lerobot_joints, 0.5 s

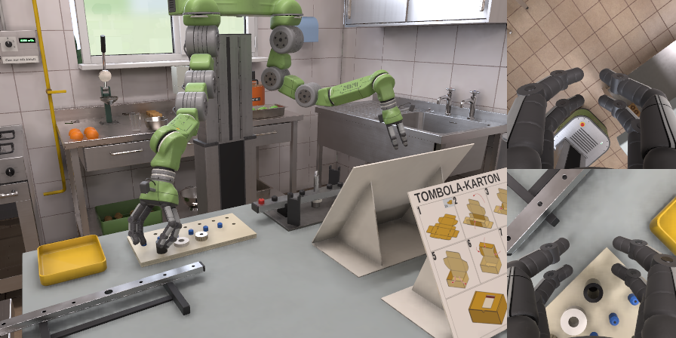R joints 39 29 31 28 154 70 -96, 590 -637 69, 31 -38 -87, -77 -64 1, 49, tips 18 -33 147, 18 32 147, -18 33 146, -18 -32 146. L joints 24 -18 74 53 138 110 -105, 517 421 139, 25 24 -94, 71 -70 1, 17, tips 18 16 146, 18 -17 147, -18 -16 147, -18 17 147. Torso joints 848. Base. Camera 1503 -952 554, -79 54 -31, 57 82 -1
{"right_j1.pos": 38.6, "right_j2.pos": 29.2, "right_j3.pos": 31.1, "right_j4.pos": 28.0, "right_j5.pos": 153.8, "right_j6.pos": 69.6, "right_j7.pos": -95.6, "right_grip.pos": 39, "right_thumb_x.pos": 18.3, "right_thumb_y.pos": -32.7, "right_thumb_z.pos": 146.8, "right_index_x.pos": 18.4, "right_index_y.pos": 32.4, "right_index_z.pos": 146.7, "right_middle_x.pos": -18.4, "right_middle_y.pos": 33.1, "right_middle_z.pos": 146.5, "right_ring_x.pos": -18.4, "right_ring_y.pos": -32.5, "right_ring_z.pos": 146.2, "left_j1.pos": 23.8, "left_j2.pos": -17.9, "left_j3.pos": 74.1, "left_j4.pos": 52.9, "left_j5.pos": 137.8, "left_j6.pos": 109.8, "left_j7.pos": -105.1, "left_grip.pos": 14, "left_thumb_x.pos": 18.4, "left_thumb_y.pos": 16.3, "left_thumb_z.pos": 146.3, "left_index_x.pos": 18.4, "left_index_y.pos": -17.0, "left_index_z.pos": 146.7, "left_middle_x.pos": -18.4, "left_middle_y.pos": -16.5, "left_middle_z.pos": 146.6, "left_ring_x.pos": -18.4, "left_ring_y.pos": 17.0, "left_ring_z.pos": 147.0, "t1.pos": 847.5, "forward.pos": 0.0, "left.pos": 0.0, "turn_left.pos": 0.0}

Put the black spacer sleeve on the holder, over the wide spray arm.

{"right_j1.pos": 38.3, "right_j2.pos": 16.2, "right_j3.pos": 40.5, "right_j4.pos": 35.9, "right_j5.pos": 153.2, "right_j6.pos": 74.4, "right_j7.pos": -98.0, "right_grip.pos": 39, "right_thumb_x.pos": 18.3, "right_thumb_y.pos": -32.3, "right_thumb_z.pos": 146.0, "right_index_x.pos": 18.4, "right_index_y.pos": 32.8, "right_index_z.pos": 147.0, "right_middle_x.pos": -18.4, "right_middle_y.pos": 33.2, "right_middle_z.pos": 146.6, "right_ring_x.pos": -18.4, "right_ring_y.pos": -32.4, "right_ring_z.pos": 146.3, "left_j1.pos": 23.7, "left_j2.pos": -17.8, "left_j3.pos": 74.0, "left_j4.pos": 52.8, "left_j5.pos": 137.7, "left_j6.pos": 109.7, "left_j7.pos": -105.0, "left_grip.pos": 13, "left_thumb_x.pos": 18.4, "left_thumb_y.pos": 16.1, "left_thumb_z.pos": 146.3, "left_index_x.pos": 18.4, "left_index_y.pos": -17.1, "left_index_z.pos": 146.7, "left_middle_x.pos": -18.4, "left_middle_y.pos": -17.0, "left_middle_z.pos": 146.8, "left_ring_x.pos": -18.4, "left_ring_y.pos": 16.7, "left_ring_z.pos": 146.9, "t1.pos": 847.5, "forward.pos": -0.1, "left.pos": 0.0, "turn_left.pos": 0.0}
